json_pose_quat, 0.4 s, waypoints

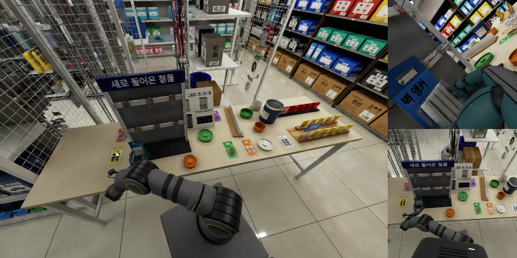R 526 202 129, 97 -23 5, -23 -97 -1, 55, tips 13 9 105, 18 78 107, 4 76 105. Base. Camera 11 123 764, 61 -32 -73, -46 -89 0
{"arm": {"position": [0.526, 0.202, 0.129], "rotation": [0.079, 0.686, -0.083, 0.719], "gripper": 0.055, "thumb": [0.013, 0.009, 0.105], "index": [0.018, 0.078, 0.107], "middle": [0.004, 0.076, 0.105]}, "base": [0.000, 0.000, 0.000]}

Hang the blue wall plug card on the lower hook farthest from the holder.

{"arm": {"position": [0.537, 0.197, 0.129], "rotation": [0.090, 0.676, -0.081, 0.727], "gripper": 0.041, "thumb": [0.013, 0.020, 0.104], "index": [0.017, 0.076, 0.107], "middle": [0.004, 0.066, 0.104]}}
